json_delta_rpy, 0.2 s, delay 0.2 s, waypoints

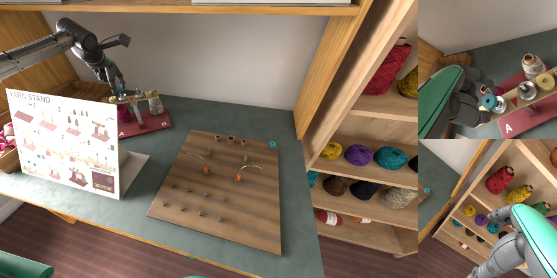R 352 -371 435, 0 1 -100, 100 0 0, 96, tips 15 -12 123, 21 106 124, 4 106 125, -13 107 122, -28 104 102. L 618 477 219, 1 -1 -100, -85 -52 0, 9, tips 0 -31 125, 29 -66 125, 7 -45 70, -10 -42 63, -22 -41 56. Base. Head 12 39. Camera 126 18 508, 70 17 -70, 21 -98 -2

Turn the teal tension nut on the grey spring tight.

{"right": {"position": {"x": -0.4, "y": 0.9, "z": -0.8}, "rotation": {"roll": -0.3, "pitch": 0.0, "yaw": 0.0}, "thumb": {"thumb_x": 0.0, "thumb_y": 0.1, "thumb_z": 0.0}, "index": {"index_x": 0.0, "index_y": -0.1, "index_z": 0.0}, "ring": {"ring_x": 0.0, "ring_y": -0.1, "ring_z": 0.0}}, "left": {"position": {"x": 0.1, "y": 0.5, "z": -0.1}, "grip": 0.09, "thumb": {"thumb_x": 15.4, "thumb_y": -3.2, "thumb_z": -0.9}, "index": {"index_x": -13.6, "index_y": 4.2, "index_z": -0.6}, "middle": {"middle_x": 0.0, "middle_y": 0.0, "middle_z": 0.1}, "ring": {"ring_x": 0.0, "ring_y": 0.0, "ring_z": 0.2}, "little": {"little_x": 0.6, "little_y": -0.1, "little_z": -0.9}}, "base": {"forward": 0.0, "left": -0.1, "turn_left": 0.0}, "head": {"pan": 0.1, "tilt": 0.0}}
